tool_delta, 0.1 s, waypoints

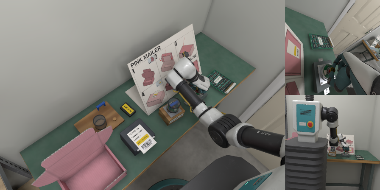R 295 850 578, 0 100 0, 100 0 -1, 5, tips 18 33 106, 19 60 107, 6 45 63, -10 43 56, -22 41 51. Base. Camera 1738, 1 84 54, 100 -1 0

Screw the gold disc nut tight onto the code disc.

R501502500500500424507t500494500i500505500m500499500r500500500l500500500 B500500500
